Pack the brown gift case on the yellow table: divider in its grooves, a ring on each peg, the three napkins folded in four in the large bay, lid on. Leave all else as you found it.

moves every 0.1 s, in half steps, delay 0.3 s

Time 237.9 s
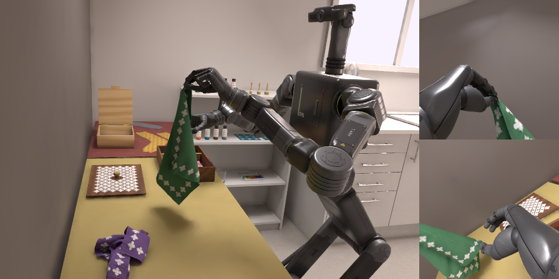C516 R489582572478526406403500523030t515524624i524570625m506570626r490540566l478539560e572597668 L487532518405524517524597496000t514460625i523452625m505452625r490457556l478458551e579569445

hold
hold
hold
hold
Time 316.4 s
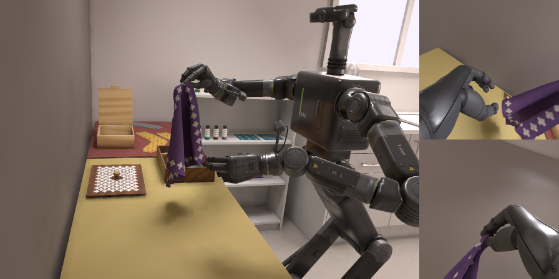C516 R483532531426524438482403484000t514539625i524548625m507550626r490543556l478542551e521551644 L512582484434526571573499568031t515476624i524431625m507430625r490460566l479461559e633582438

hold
R501498509500518500500 L498508520500494500500t500502500i500498500m500499500
R499498514500536500500 L498520539498490501500
R499498517500548500500e482506440 L497528553500486500500e485586563
R495498519500552500500e482506432 L496528554500484500500e484584570
R498498520500556500500e483506422 L495528557500482500500e482584581
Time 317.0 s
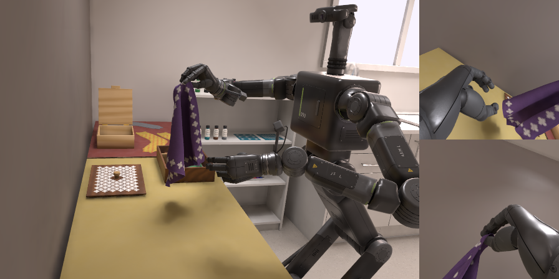C516 R483532532419524446480403486000t514539625i524548625m507550626r490543556l478542551e520552641 L512584488432526569571500570033t515477624i524429625m507429625r490460566l479461559e632588441

R498500520500556500500e487508417 L494530560500482500500e485580591
R496500521500556500500e489506417 L494530560500482500500e487574597
R494498520500556500500e496516416 L494530560500482500500e490566602
R494498520500556500500e503532416 L494532560498482501500e493558603
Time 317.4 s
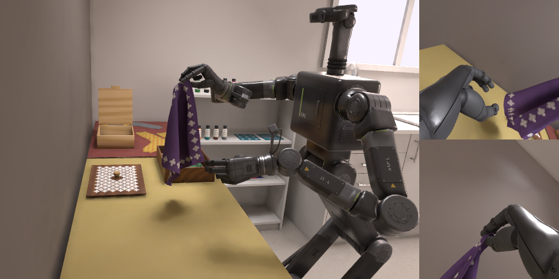C516 R482532537406524478477403494000t515539625i524548625m507550626r490543556l478542551e517553627 L510590498425526561563500578034t515477624i524429625m507429625r490460566l479461559e629604457

R494498520500556500500e510544417 L495532561500482500500e496548605
R494498520500556500500e516546420 L495530557500482500500
R493498519498556501500e519540423 L496528554500484500500
R493500516500550500500e519534432 L494526548498486501500
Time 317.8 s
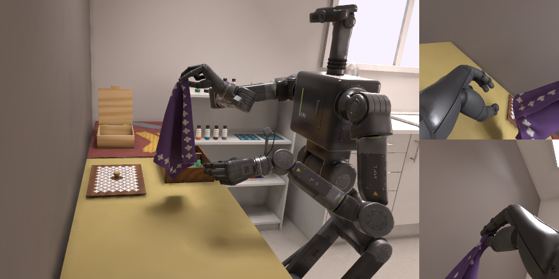C516 R480532542404524513476403503000t515540625i524548625m507549626r490543556l478542551e517558611 L509596509418526551553500585034t515477624i524429625m507429625r490460566l479461559e627615477

R493500516500542500500e519532444 L497522544500488500500e499514564
R497498511501526502500e515522467 L498512527500492500500e498504534
R499498505 Le499500510
L501500502
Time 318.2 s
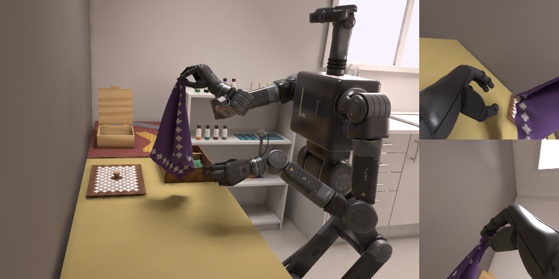C516 R479532546414525545478403511000t515539625i524548625m507549626r490543556l478542551e521565598 L507601518413526542544500590034t515477624i524429625m507429625r490460566l479461559e627620493

R500498500500500500500
R501498502
hold
hold
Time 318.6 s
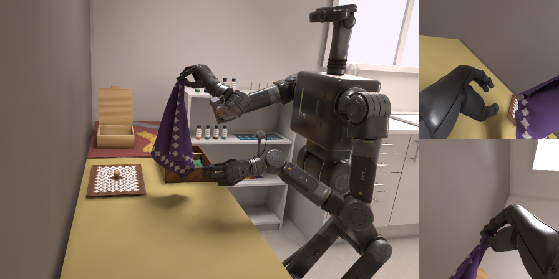C516 R479532547416524549479403512000t515539625i524548625m507549626r490543556l478542551e522566596 L507602519413526541543500590034t515477624i524429625m507429625r490460566l479461559e627620495

hold
hold
hold
hold
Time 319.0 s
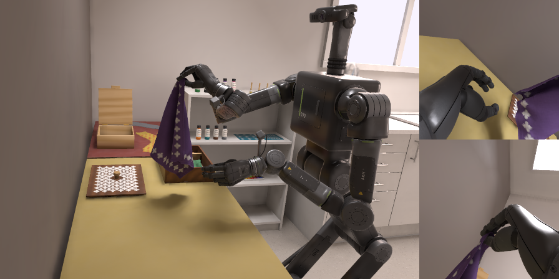C516 R479532547416524549479403512000t515539625i524548625m507549626r490543556l478542551e522566596 L507602519413526541543500590034t515477624i524429625m507429625r490460566l479461559e627620495

hold
hold
hold
hold
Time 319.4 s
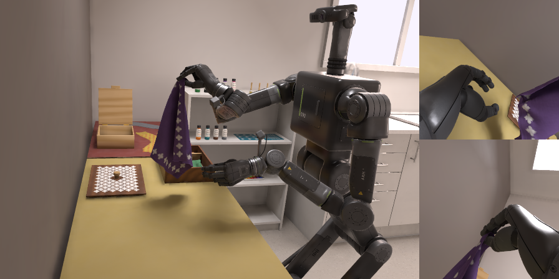C516 R479532547416524549479403512000t515539625i524548625m507549626r490543556l478542551e522566596 L507602519413526541543500590034t515477624i524429625m507429625r490460566l479461559e627620495

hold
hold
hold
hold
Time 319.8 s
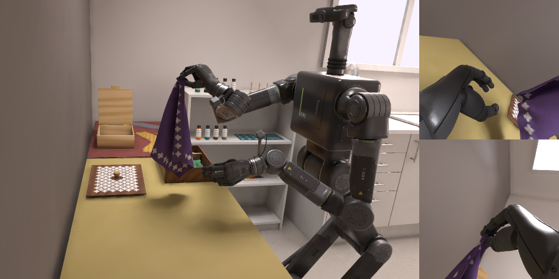C516 R479532547416524549479403512000t515539625i524548625m507549626r490543556l478542551e522566596 L507602519413526541543500590034t515477624i524429625m507429625r490460566l479461559e627620495

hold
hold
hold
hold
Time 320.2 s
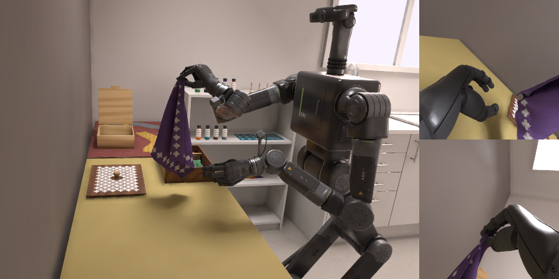C516 R479532547416524549479403512000t515539625i524548625m507549626r490543556l478542551e522566596 L507602519413526541543500590034t515477624i524429625m507429625r490460566l479461559e627620495

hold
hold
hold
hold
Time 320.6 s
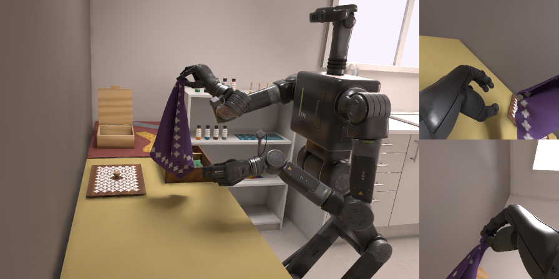C516 R479532547416524549479403512000t515539625i524548625m507549626r490543556l478542551e522566596 L507602519413526541543500590034t515477624i524429625m507429625r490460566l479461559e627620495

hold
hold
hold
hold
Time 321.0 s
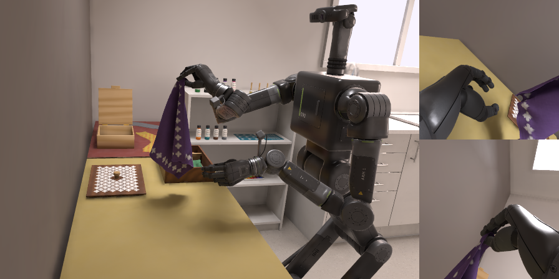C516 R479532547416524549479403512000t515539625i524548625m507549626r490543556l478542551e522566596 L507602519413526541543500590034t515477624i524429625m507429625r490460566l479461559e627620495

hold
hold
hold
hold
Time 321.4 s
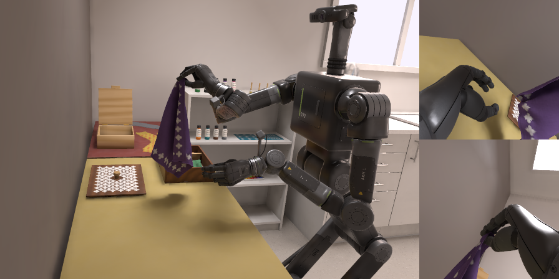C516 R479532547416524549479403512000t515539625i524548625m507549626r490543556l478542551e522566596 L507602519413526541543500590034t515477624i524429625m507429625r490460566l479461559e627620495

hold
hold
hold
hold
